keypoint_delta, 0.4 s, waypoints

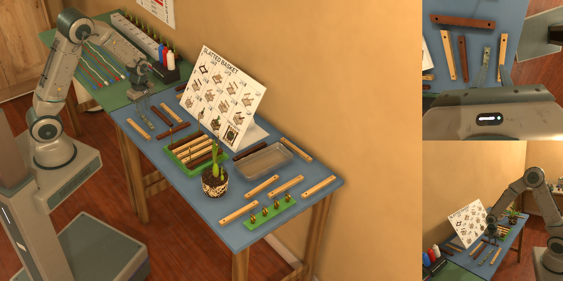R -307 1193 1541, 0 100 0, -69 0 -72, 30. Base. Camera 1298, -1 66 75, 100 2 0

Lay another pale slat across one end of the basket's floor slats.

R460523500503500497494500506 B500500500
